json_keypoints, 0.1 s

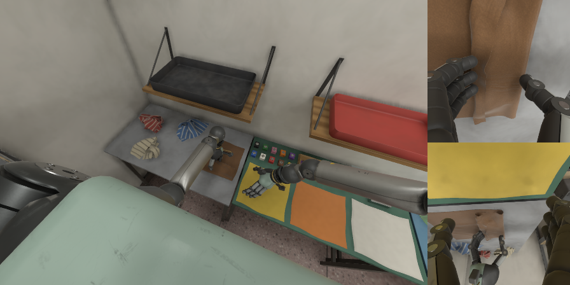R 473 -37 87, 1 51 -86, -100 0 -1, 125, tips 0 -72 145, 23 70 147, 0 70 147, -23 71 147. L 516 191 38, -16 0 -99, -99 0 16, 58, tips 0 38 145, 23 -37 146, 0 -38 146, -23 -37 147. Base. Head 23 54. Camera 123 28 845, 53 23 -82, 39 -92 0
{"right": {"points": [471.8, -98.1, 190.1, 545.3, -36.9, 87.5, 400.2, -37.3, 85.9], "thumb": [0.0, -72.4, 145.4], "index": [23.0, 70.5, 146.9], "middle": [0.0, 70.4, 147.0], "ring": [-23.0, 70.6, 147.1]}, "left": {"points": [535.6, 190.9, 156.5, 477.3, 191.4, 44.5, 554.5, 191.2, 31.7], "thumb": [0.0, 38.4, 144.8], "index": [23.0, -36.6, 146.3], "middle": [0.0, -37.5, 146.5], "ring": [-23.0, -37.1, 146.7]}, "base": [0.0, 0.0, 0.000], "head": [0.397, 0.950]}

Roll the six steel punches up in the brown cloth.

{"right": {"points": [471.2, -97.9, 190.3, 536.0, -36.8, 87.7, 408.5, -37.2, 86.2], "thumb": [0.0, -62.3, 145.3], "index": [23.0, 60.4, 146.9], "middle": [0.0, 60.3, 147.0], "ring": [-23.0, 60.6, 147.0]}, "left": {"points": [530.8, 195.5, 170.6, 492.5, 195.9, 53.2, 550.5, 194.9, 48.7], "thumb": [0.0, 26.8, 144.8], "index": [23.0, -25.0, 146.3], "middle": [0.0, -25.9, 146.5], "ring": [-23.0, -25.4, 146.7]}, "head": [0.395, 0.948]}
